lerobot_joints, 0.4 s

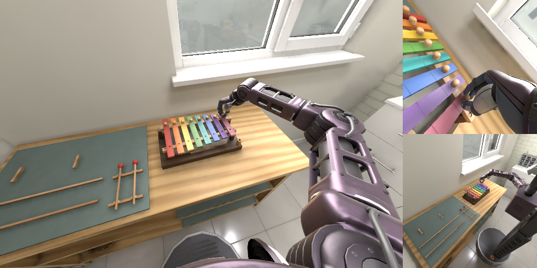R joints 81 52 -83 81 76 -53 14, 613 -241 128, 0 0 -100, 95 31 0, 10, tips 13 28 104, 20 51 105, 6 50 105, -8 34 51, -18 33 46. Torso joints 610. Base. Head -13 47. Camera 129 -20 551, 66 -15 -74, -22 -97 0
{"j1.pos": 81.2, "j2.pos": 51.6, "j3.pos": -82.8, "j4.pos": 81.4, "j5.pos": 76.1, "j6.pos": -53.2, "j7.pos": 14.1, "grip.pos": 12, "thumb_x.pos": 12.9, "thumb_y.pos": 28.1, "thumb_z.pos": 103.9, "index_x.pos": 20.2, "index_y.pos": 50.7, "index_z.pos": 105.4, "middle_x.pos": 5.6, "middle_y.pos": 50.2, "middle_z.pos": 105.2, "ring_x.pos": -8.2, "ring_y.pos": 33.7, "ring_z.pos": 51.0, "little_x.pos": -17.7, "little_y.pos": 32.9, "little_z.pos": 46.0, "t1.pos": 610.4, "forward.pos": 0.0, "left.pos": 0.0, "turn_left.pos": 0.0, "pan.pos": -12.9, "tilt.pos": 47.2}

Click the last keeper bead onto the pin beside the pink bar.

{"j1.pos": 81.6, "j2.pos": 51.6, "j3.pos": -82.6, "j4.pos": 81.4, "j5.pos": 76.3, "j6.pos": -53.8, "j7.pos": 14.0, "grip.pos": 0, "thumb_x.pos": 13.9, "thumb_y.pos": 38.1, "thumb_z.pos": 101.0, "index_x.pos": 19.1, "index_y.pos": 45.1, "index_z.pos": 103.2, "middle_x.pos": 4.6, "middle_y.pos": 45.2, "middle_z.pos": 103.2, "ring_x.pos": -8.1, "ring_y.pos": 34.6, "ring_z.pos": 47.9, "little_x.pos": -17.7, "little_y.pos": 33.9, "little_z.pos": 44.0, "t1.pos": 610.4, "forward.pos": 0.0, "left.pos": -0.1, "turn_left.pos": 0.0, "pan.pos": -12.9, "tilt.pos": 47.2}
